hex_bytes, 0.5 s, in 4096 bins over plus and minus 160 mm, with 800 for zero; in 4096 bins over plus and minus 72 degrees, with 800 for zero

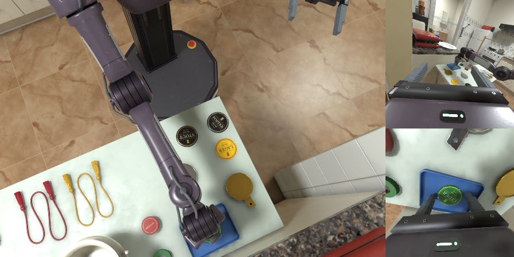R 39 927 -58, 12 99 -12, 70 0 72, 76. L 292 655 434, -22 7 -97, -96 -20 21, 110. Camera 1713, 0 97 25, 100 0 0

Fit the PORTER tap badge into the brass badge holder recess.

8F39426238007CE3B04F88018047FE800800800000
